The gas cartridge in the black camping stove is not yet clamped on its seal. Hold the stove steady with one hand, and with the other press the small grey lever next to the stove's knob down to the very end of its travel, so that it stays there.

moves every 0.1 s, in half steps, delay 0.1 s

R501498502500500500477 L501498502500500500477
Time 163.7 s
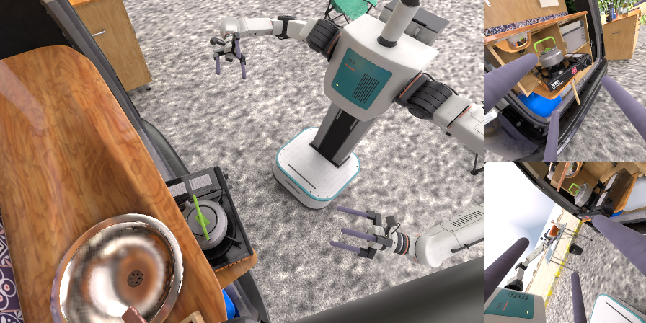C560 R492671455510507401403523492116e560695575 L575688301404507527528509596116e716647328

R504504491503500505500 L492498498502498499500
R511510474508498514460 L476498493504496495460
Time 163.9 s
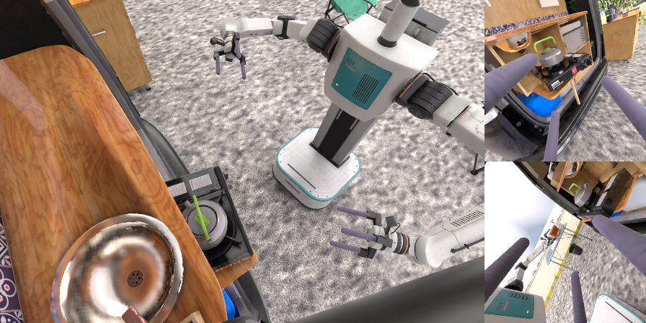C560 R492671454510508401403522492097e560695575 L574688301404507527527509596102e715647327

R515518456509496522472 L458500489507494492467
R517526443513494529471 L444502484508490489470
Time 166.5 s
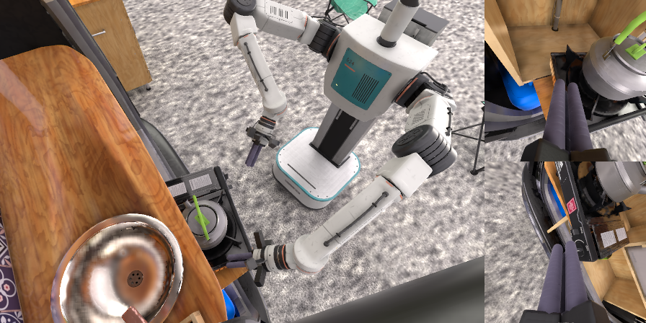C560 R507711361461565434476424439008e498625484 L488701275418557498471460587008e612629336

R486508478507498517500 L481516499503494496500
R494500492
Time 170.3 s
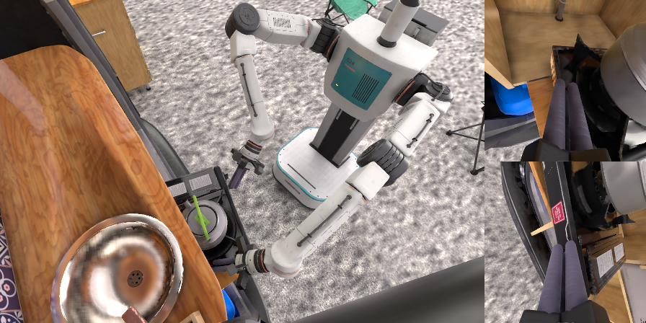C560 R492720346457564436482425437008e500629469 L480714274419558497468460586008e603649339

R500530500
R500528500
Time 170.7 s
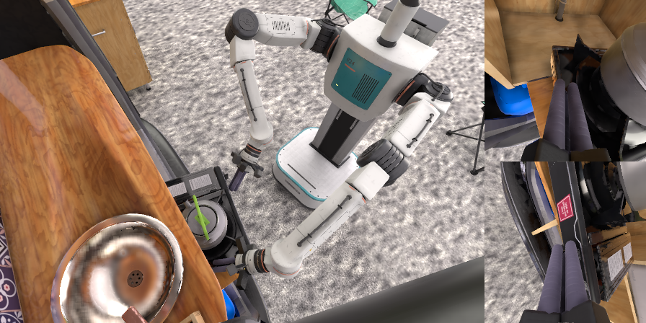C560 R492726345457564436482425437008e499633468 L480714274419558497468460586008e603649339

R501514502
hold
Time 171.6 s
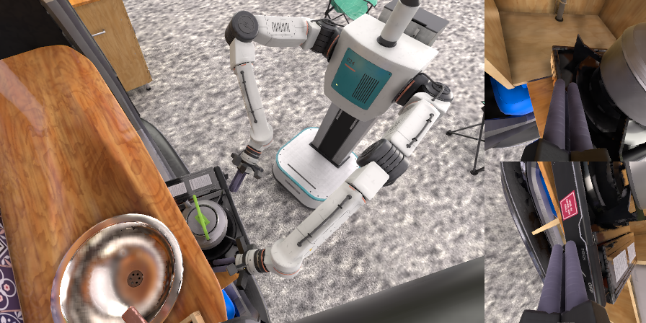C560 R492728346457564436483425437008e499635467 L480714274419558497468460586008e603649339

R533446528 L508496507
R547444538 L514482506
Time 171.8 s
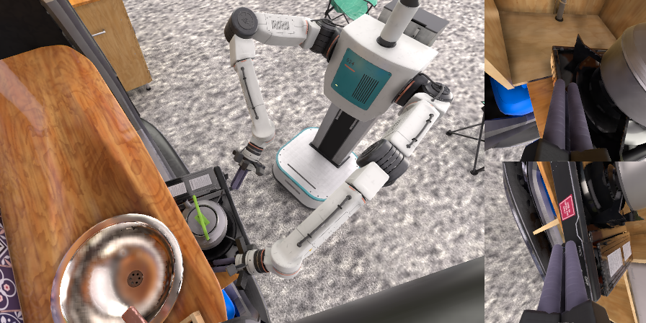C560 R494723348457564436482425437008e499633469 L480714274419558497468460586008e603649339

R549454542 L530462505
R546464539 L543446504
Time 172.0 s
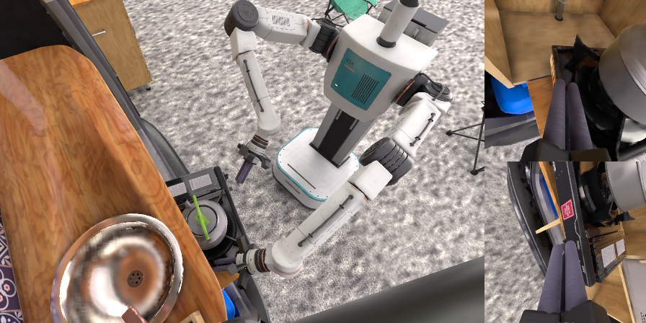C560 R501716353457564436482425437008e499626474 L482711274419558497468460586008e605641338

R543468538500500500540 L552444504
R549468542502500499540 L562442506
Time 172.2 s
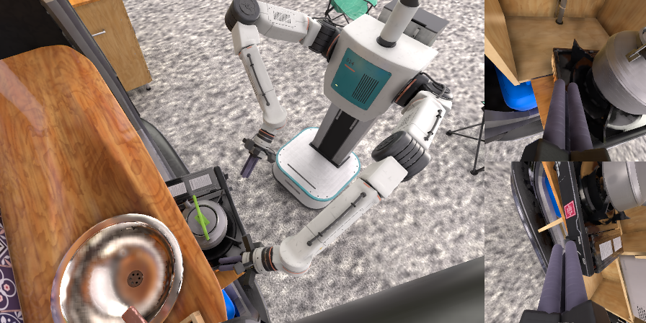C560 R504714356457564436482425437008e500625475 L486706274419558497468460586008e608636337

R557468547502500499540 L571438505502500499540
R552472543500500500540 L566442506502500499540
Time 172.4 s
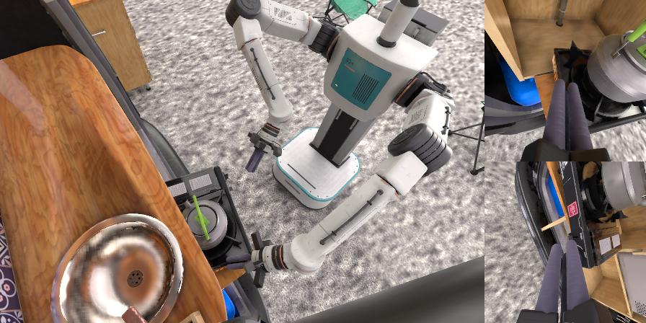C560 R512710362458564436482425436035e501620479 L495698275419558497467459585009e617622335

R540480533500500500540 L555456505499500498540
R522490520500500500540 L531476504499502498540
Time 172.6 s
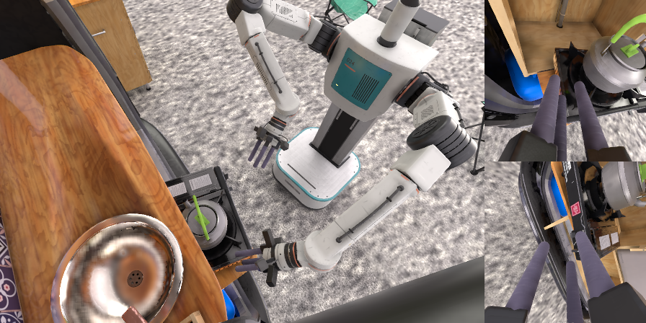C560 R515708366457564436482425437057e501618481 L500694275419558496467459585044e620618335

R508496507500500500540 L510492502502502499540
R500500500500500500524 L502500499502500499540
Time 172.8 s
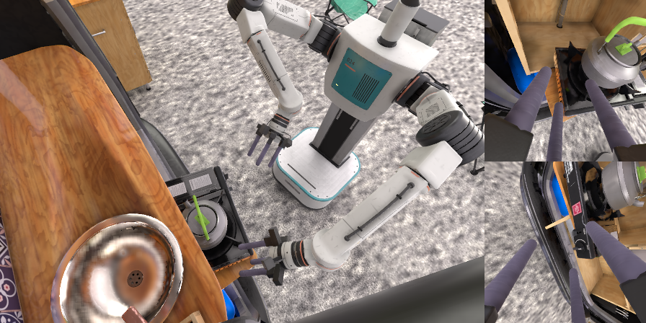C560 R517707367457564436482425437097e502617481 L503692275419558497468460586079e624614335

R500500500 L501500502500500500526
hold
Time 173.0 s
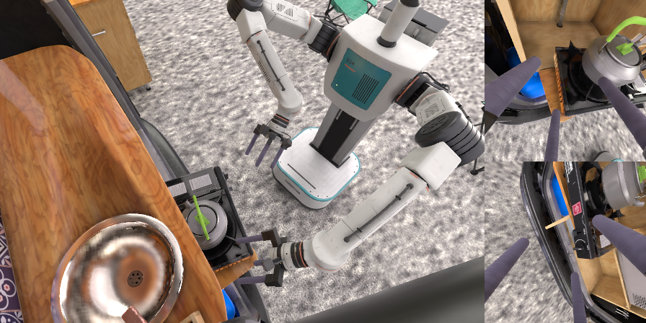C560 R517707367457564436482425437116e502617481 L502693275419559497467459585116e623614335

hold
hold
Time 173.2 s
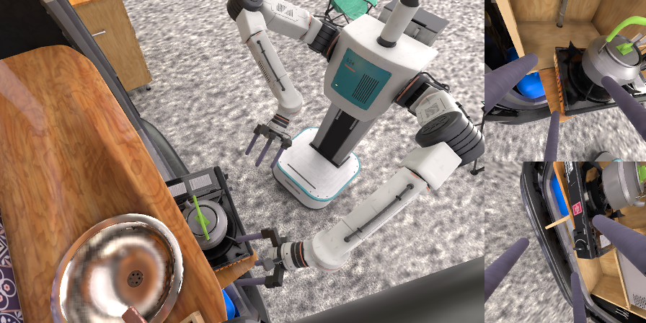C560 R517707367457564436482425437116e502617481 L502692275419558497468459585116e624614335

hold
hold
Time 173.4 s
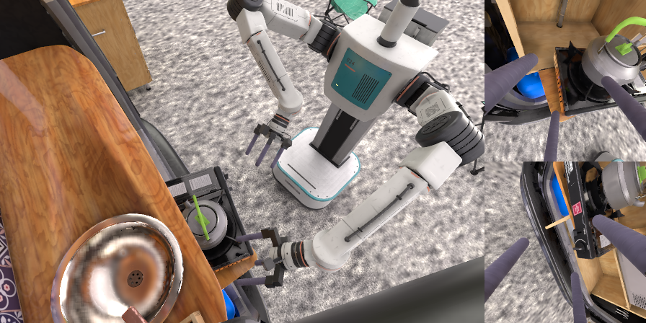C560 R517707367457564436482425437116e502617481 L502692275419558497468459585116e624614335

hold
hold
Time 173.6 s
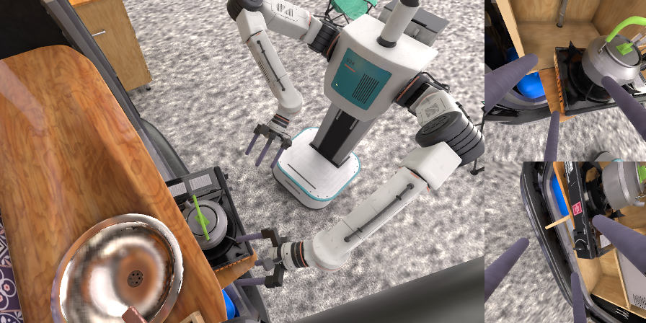C560 R517707367457564436482425437116e502617481 L502692275419559497468459585116e624614335

L501498502
hold
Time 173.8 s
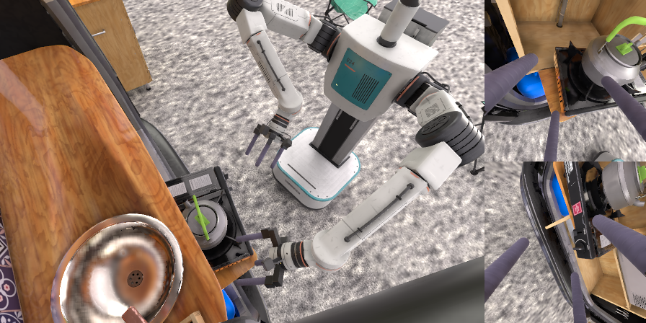C560 R517707367457564436482425437116e502617481 L502692275419559497468459585116e624614335

hold
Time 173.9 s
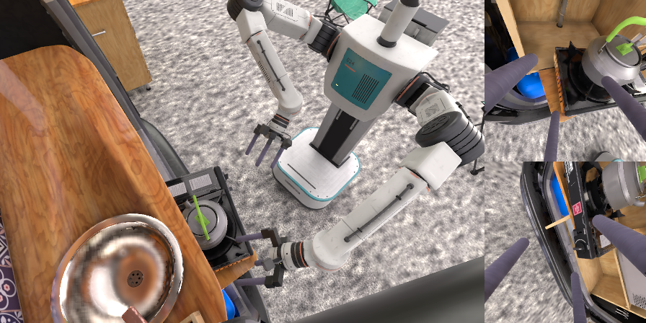C560 R517707367457564436482425437116e502617481 L502692275419559497468459585116e624614335

hold
hold
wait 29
done
